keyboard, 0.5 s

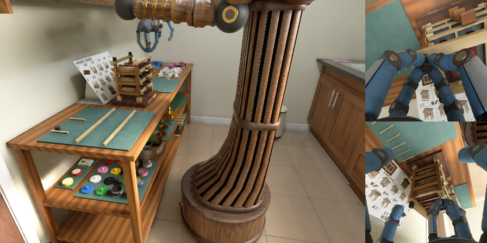R -171 124 1631, -14 97 -22, 18 -19 -97, 140, tips 0 -80 179, 79 0 179, 0 79 179, -79 0 179. L -222 191 1456, 0 100 0, 23 0 -97, 15, tips 0 18 178, 17 1 178, 0 -17 178, -18 0 178. Base. Camera 1302, 0 44 90, 100 0 0

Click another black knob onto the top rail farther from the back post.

L> d2 f12 w1 x15
